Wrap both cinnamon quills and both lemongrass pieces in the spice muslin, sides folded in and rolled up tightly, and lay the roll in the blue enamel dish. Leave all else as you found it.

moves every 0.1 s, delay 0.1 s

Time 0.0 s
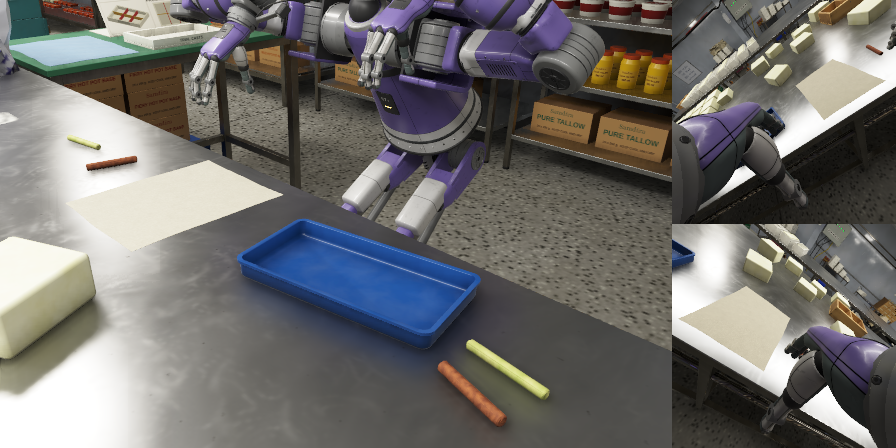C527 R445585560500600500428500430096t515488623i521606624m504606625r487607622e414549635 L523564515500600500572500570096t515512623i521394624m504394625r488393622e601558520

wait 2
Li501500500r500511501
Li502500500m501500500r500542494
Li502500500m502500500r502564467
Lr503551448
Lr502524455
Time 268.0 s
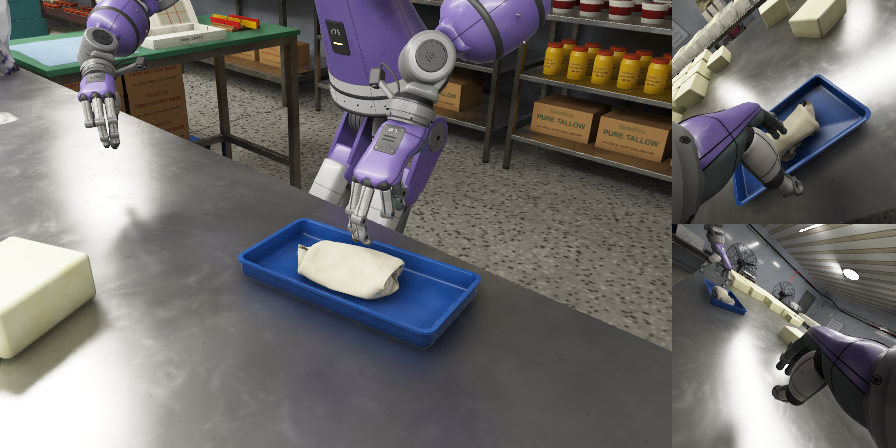C527 R396597524515591461517458411024t515527624i524566625m507566625r490540566e396541632 L516595444511599513561483577076t515499624i524407626m507408625r490460566e586504480

hold
hold
L500500500
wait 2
L497500497501499500500t500506500i500494500m500494500
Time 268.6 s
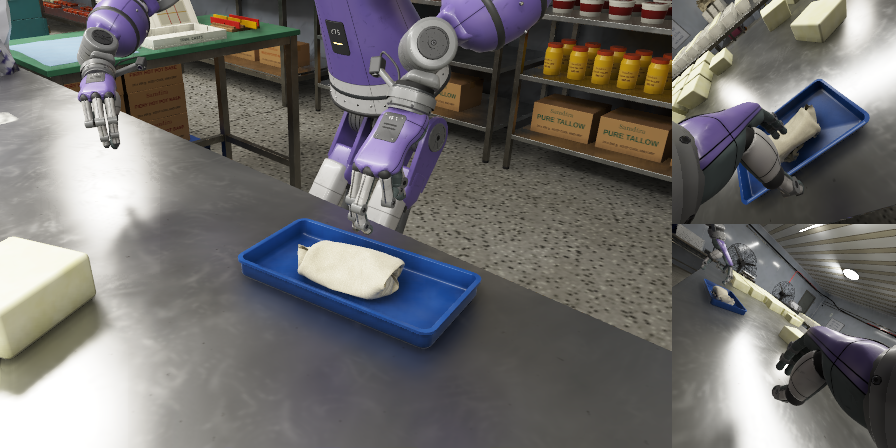C527 R396597524515591461517458411024t515527624i524566625m507566625r490540566e396541632 L516593444511599513561483577076t515499624i524407626m507408625r490460566e586503480

L494500493502499499500t500511499i500489499m500488500
L489501489503498498500t500512498m500487500
L485502486503498497500
L484505485504498497500i500496499
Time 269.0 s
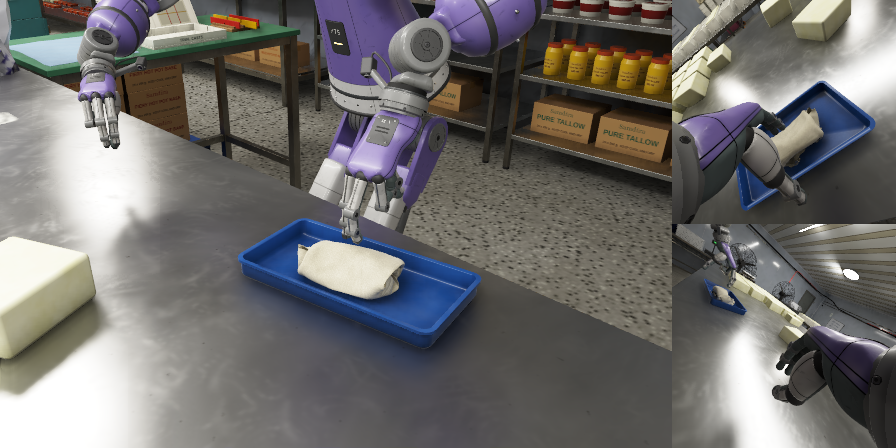C527 R396597524515591461517458411024t515527624i524566625m507566625r490540566e396541632 L512593440513598517559479578096t515511623i524397625m507394625r490460566e583509477

L486508485503499498500t500501500
L489513487i500498500
L493517490
L496519494
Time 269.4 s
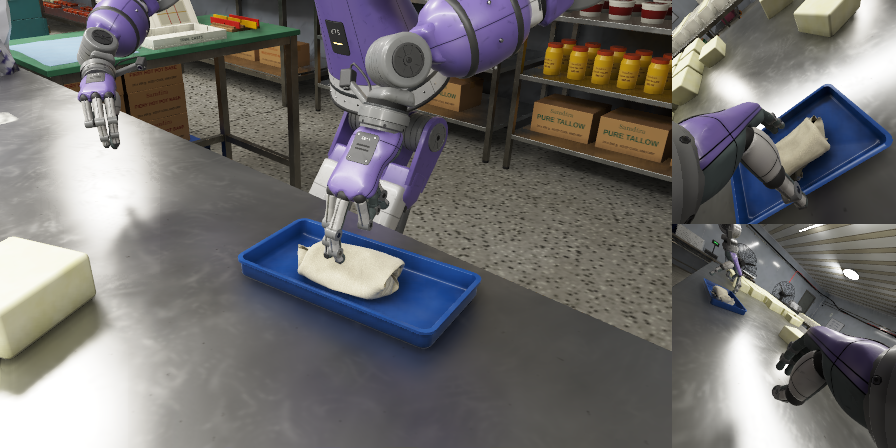C527 R396597524515591461517458411024t515527624i524566625m507566625r490540566e396541632 L507598435514597520558475578096t515512623i524393624m507394625r490460566e579520474

L498519497
L500518500
L501517501
L502513504500500500500
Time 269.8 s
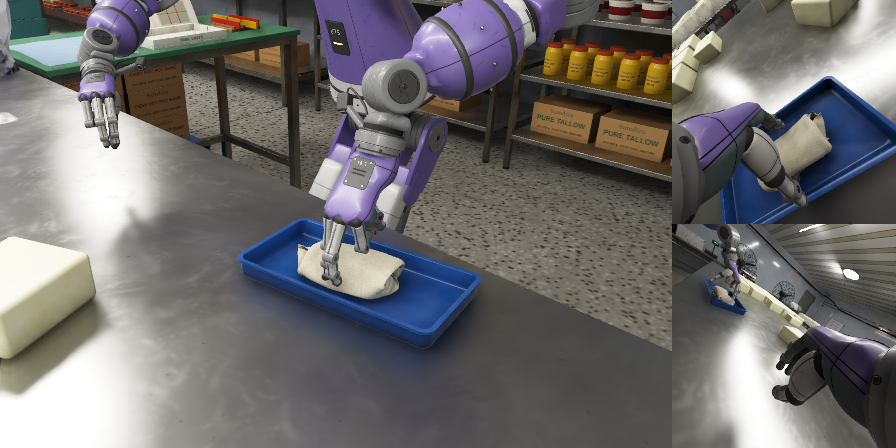C527 R396597524515591461517458411024t515527624i524566625m507566625r490540566e396541632 L507605434514597520558475578096t515512623i524395625m507394625r490460566e578523473

L504507506
L506502508
L506500509
L506498509
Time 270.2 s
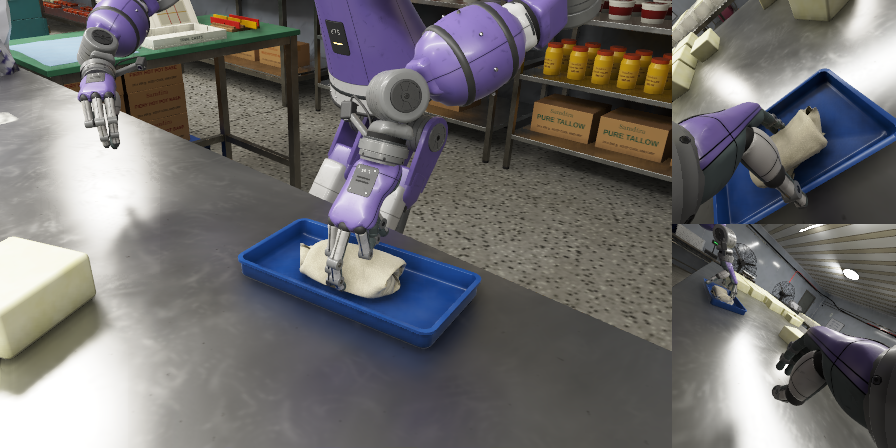C527 R396597524515591461517458411024t515527624i524566625m507566625r490540566e396541632 L509607437514597520558475578096t515512623i524395625m507394625r490460566e579522474

L505497508
L505496508
L505497508
L505497507
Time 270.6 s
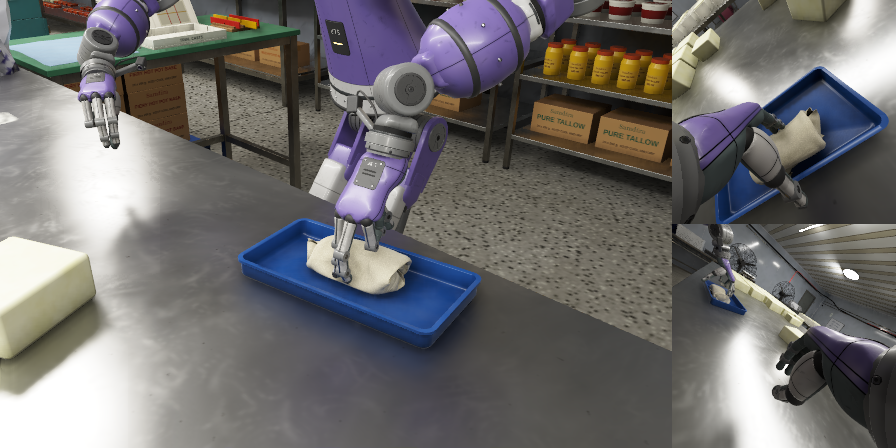C527 R396597524515591461517458411024t515527624i524566625m507566625r490540566e396541632 L511606440514597520558475578096t515512623i524395625m507393625r490460566e580519475

L504497506
L504497505
L503498504
hold
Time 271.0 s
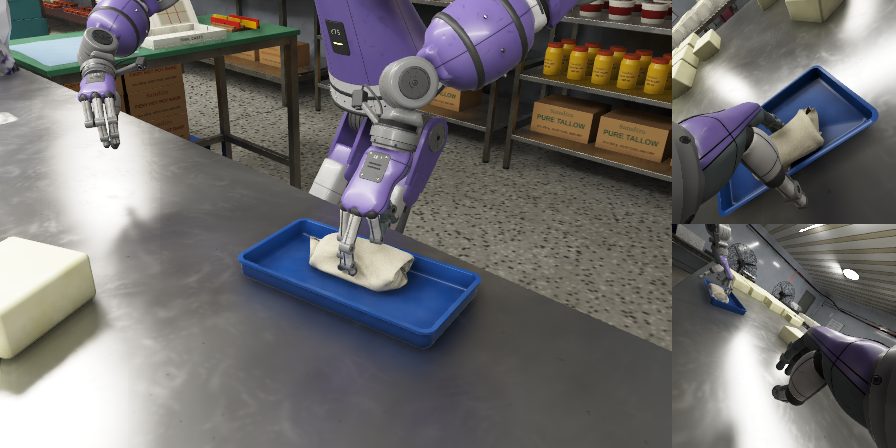C527 R396597524515591461517458411024t515527624i524566625m507566625r490540566e396541632 L513605442514597520558476578096t515512623i524395625m507393625r490460566e581516475

hold
hold
hold
hold
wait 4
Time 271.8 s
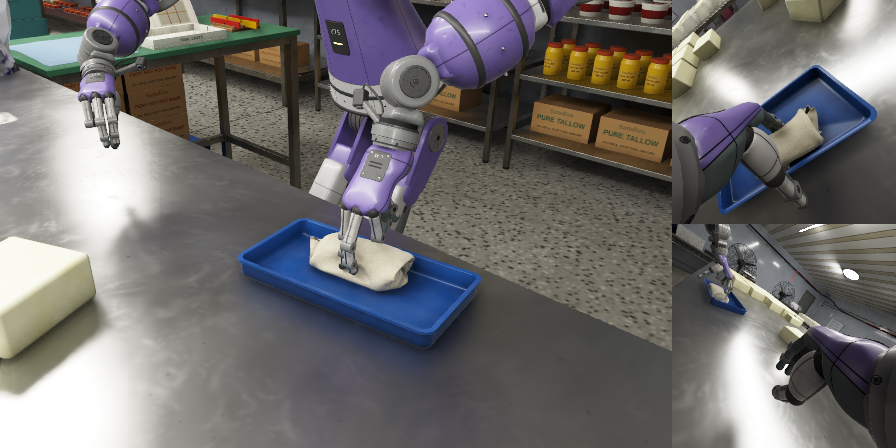C527 R396597524515591461517458411024t515527624i524566625m507566625r490540566e396541632 L513605443514597520558475578096t515512623i524395625m507393625r490460566e582515476

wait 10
L498501498
L496501496
L495503494
L495505493
L497507495
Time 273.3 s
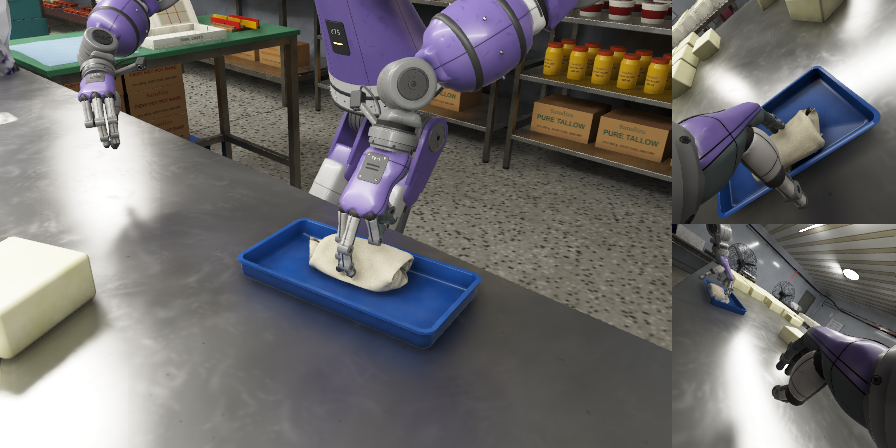C527 R396597524515591461517458411024t515527624i524566625m507566625r490540566e396541632 L511606441514597520558475578096t515512623i524395625m507393625r490460566e580518475

L499507498
L502505503
L503502506
L504500507
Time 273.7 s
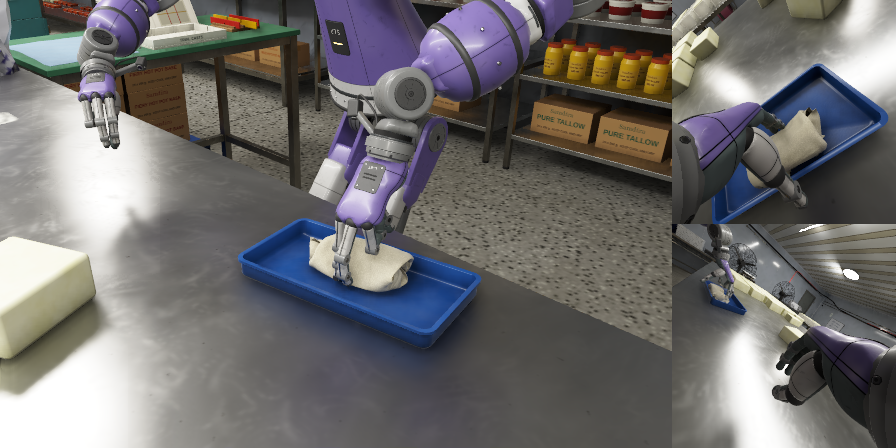C527 R396597524515591461517458411024t515527624i524566625m507566625r490540566e396541632 L511608440514597520558475578096t515512623i524395625m507393625r490460566e580520475

L504500506
L504500504
L503500503
hold
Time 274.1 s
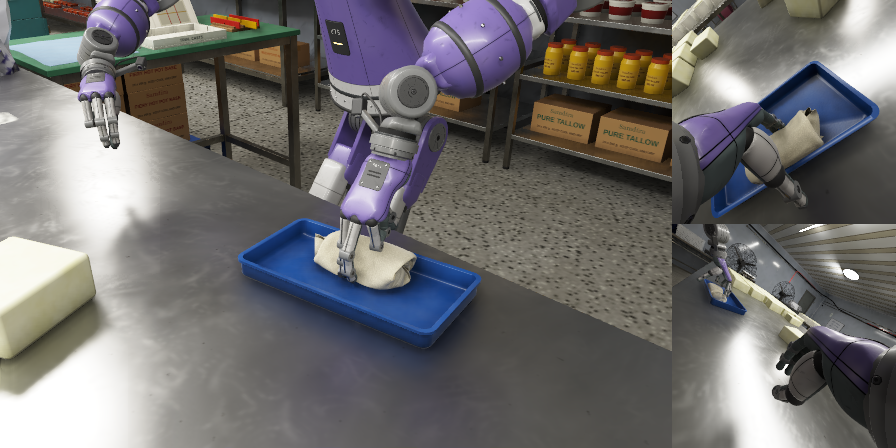C527 R396597524515591461517458411024t515527624i524566625m507566625r490540566e396541632 L513608443514597520558475578096t515512623i524395625m507393625r490460566e581517475

hold
hold
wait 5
L499500499
L497500497
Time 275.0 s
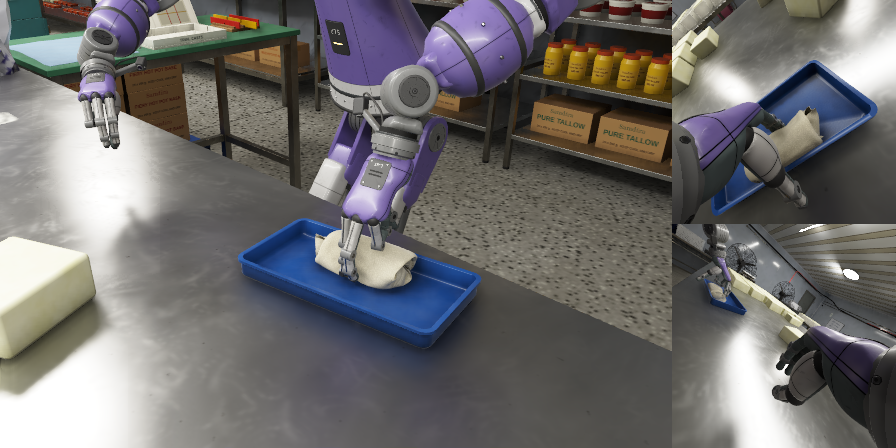C527 R396597524515591461517458411024t515527624i524566625m507566625r490540566e396541632 L513608443514597520558475578096t515512623i524395625m507393625r490460566e581517475

L495498494
L494495491
L495489490
L496483493
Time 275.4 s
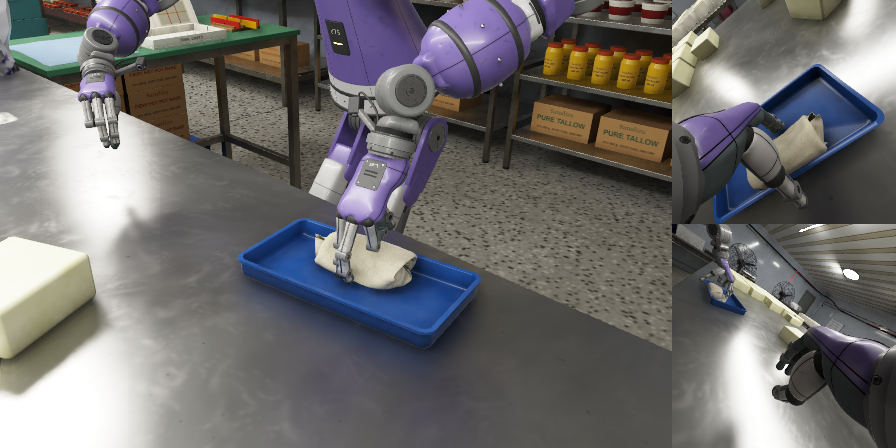C527 R396597524515591461517458411024t515527624i524566625m507566625r490540566e396541632 L511607440514597520558475578096t515512623i524395625m507393625r490460566e580519475

L498476495
L499471497498499501500
L503466498495498503500
L506464500492498506500e514466514
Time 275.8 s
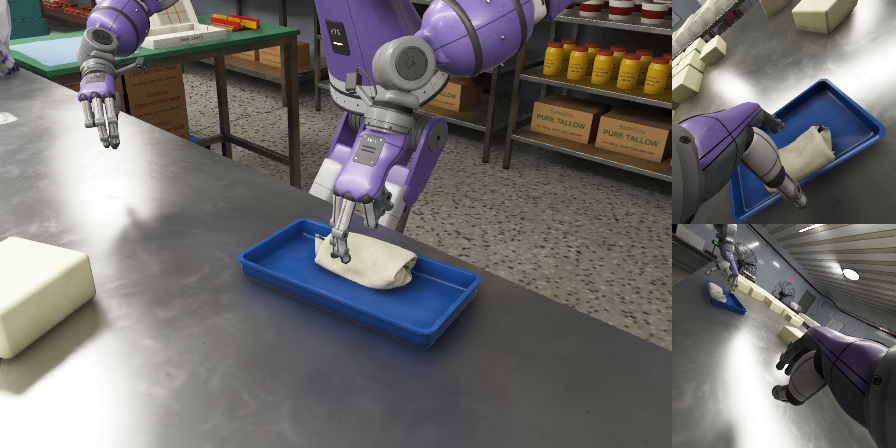C527 R396597524515591461517458411024t515527624i524566625m507566625r490540566e396541632 L510597438513597518557477579096t515512623i524395625m507393625r490460566e581515475

L509462501489498508500
L510464502488497508500
L508471502491497506500
L505482501494498504500
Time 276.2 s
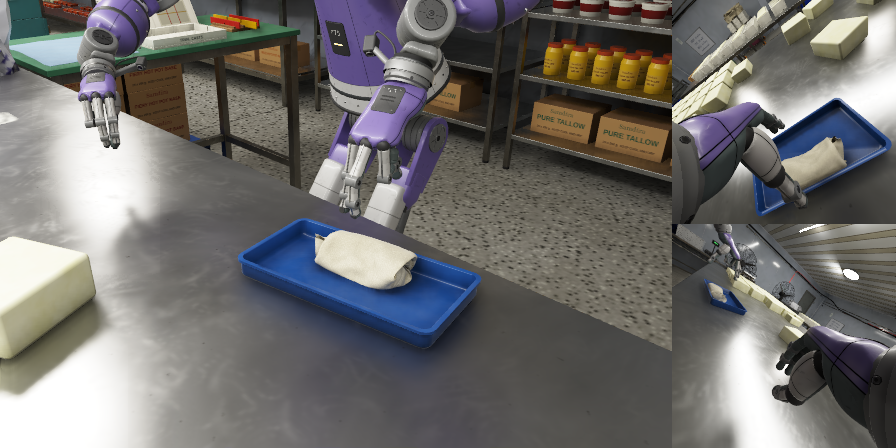C527 R396597524515591460517458411024t515527624i524566625m507566625r490540566e396541632 L513581438502600502555497583096t515512623i524395625m507393625r490460566e588498484

L503492500
L501498500499500501500
hold
L500500500
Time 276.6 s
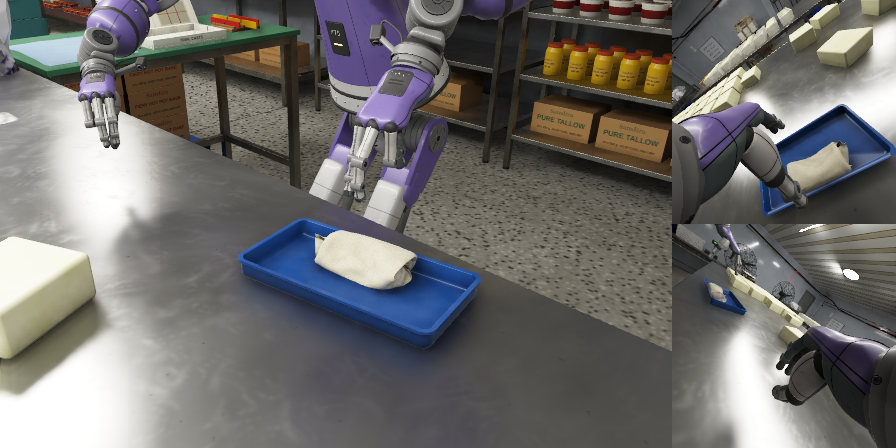C527 R396597524515591461517458411024t515527624i524566625m507566625r490540566e396541632 L514579438500600500555500584096t515512623i524395625m507393625r490460566e589495486

hold
hold
hold
hold
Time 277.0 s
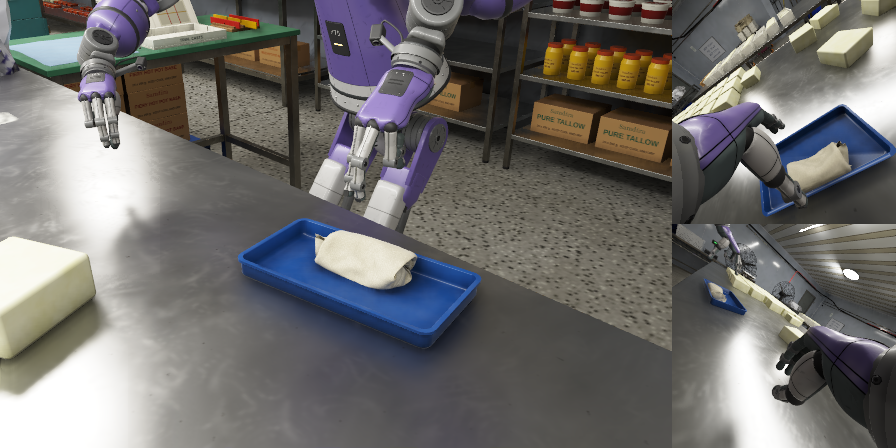C527 R396597524515591461517458411024t515527624i524566625m507566625r490540566e396541632 L514579438500600500555500584096t515512623i524395625m507393625r490460566e589495486

hold
hold
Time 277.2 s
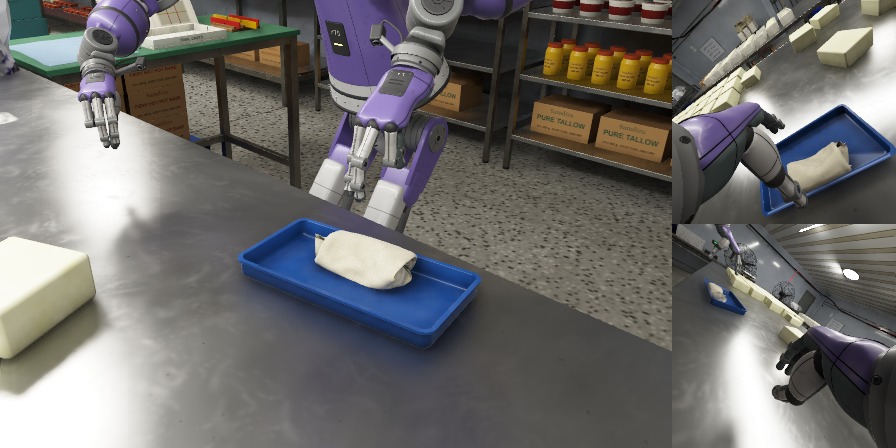C527 R396597524515591461517458411024t515527624i524566625m507566625r490540566e396541632 L514579438500600500555500584096t515512623i524395625m507393625r490460566e589495486

hold
hold
hold
hold
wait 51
done
